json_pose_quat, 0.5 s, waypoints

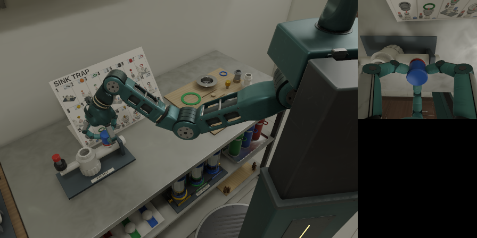R 219 563 123, -2 2 -100, 6 -100 -2, 36, tips 0 -27 136, 23 13 136, -22 13 136. Base. Camera -426 358 783, 73 -7 -68, -11 -99 -2
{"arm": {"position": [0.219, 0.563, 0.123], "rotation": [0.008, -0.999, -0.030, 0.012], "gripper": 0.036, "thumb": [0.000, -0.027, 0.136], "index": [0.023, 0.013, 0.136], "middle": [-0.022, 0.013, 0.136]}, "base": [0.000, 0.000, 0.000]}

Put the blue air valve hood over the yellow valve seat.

{"arm": {"position": [0.219, 0.564, 0.128], "rotation": [0.008, -1.000, -0.005, 0.011], "gripper": 0.038, "thumb": [0.000, -0.028, 0.136], "index": [0.024, 0.014, 0.136], "middle": [-0.023, 0.013, 0.136]}}
